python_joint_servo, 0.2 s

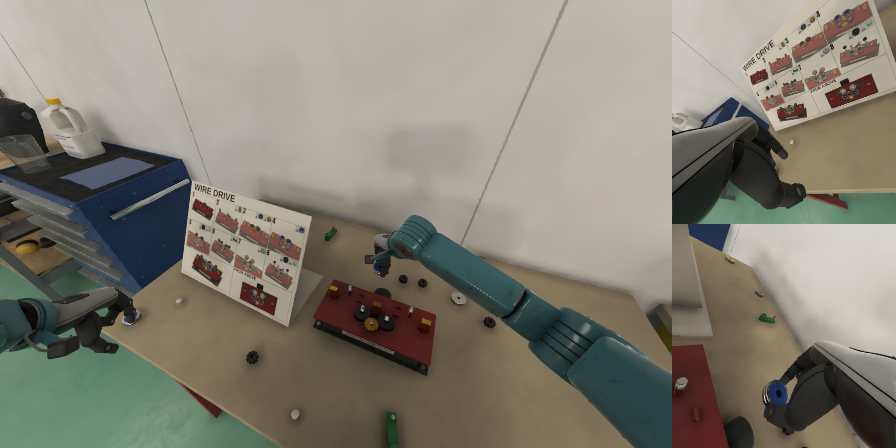R joints 49 30 -49 93 26 -75 44, 571 -182 102, 1 0 -100, 100 0 1, 20, tips 15 22 124, 15 70 125, 7 44 65. L joints 64 89 -76 129 50 -52 54, 409 371 163, 0 0 -100, -100 -1 0, 27, tips 15 -18 124, 15 -76 126, 6 -44 74. Torso joints 381. Base. Camera 131 -9 601, 79 -9 -61, -11 -99 0
right.servo_j([0.858, 0.526, -0.859, 1.620, 0.454, -1.316, 0.776])
right.gripper.move(0.020)
right.move_thumb(0.015, 0.022, 0.124)
right.move_index(0.015, 0.070, 0.125)
right.move_middle(0.007, 0.044, 0.065)
left.servo_j([1.123, 1.550, -1.323, 2.244, 0.867, -0.915, 0.944])
left.gripper.move(0.027)
left.move_thumb(0.015, -0.018, 0.124)
left.move_index(0.015, -0.076, 0.126)
left.move_middle(0.006, -0.044, 0.074)
torso.move(0.381)
base.move(0.000, 0.000, 0.000)

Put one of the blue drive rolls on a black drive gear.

right.servo_j([0.821, 0.530, -0.868, 1.827, 0.416, -1.478, 0.875])
right.gripper.move(0.005)
right.move_thumb(0.016, 0.041, 0.119)
right.move_index(0.017, 0.051, 0.120)
right.move_middle(0.007, 0.044, 0.064)
left.move_thumb(0.016, -0.018, 0.124)
left.move_index(0.015, -0.075, 0.126)
